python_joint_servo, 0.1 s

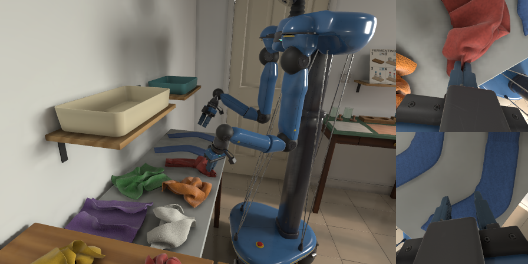R joints 14 -7 125 24 -95 -42, 458 -218 99, 43 31 -85, 57 -82 0, 44. L joints 18 -10 119 20 -100 -63, 407 240 33, 24 -29 -93, -77 -63 0, 5. Torso joints 672. Base. Camera 433 1207 577, 3 -94 -35, -100 -5 2
right.servo_j([0.245, -0.123, 2.186, 0.417, -1.666, -0.728])
right.gripper.move(0.044)
left.servo_j([0.310, -0.169, 2.073, 0.357, -1.744, -1.106])
left.gripper.move(0.005)
torso.move(0.672)
base.move(0.000, 0.000, 0.000)

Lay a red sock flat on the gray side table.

left.servo_j([0.303, -0.172, 2.052, 0.355, -1.719, -1.108])
left.gripper.move(0.004)
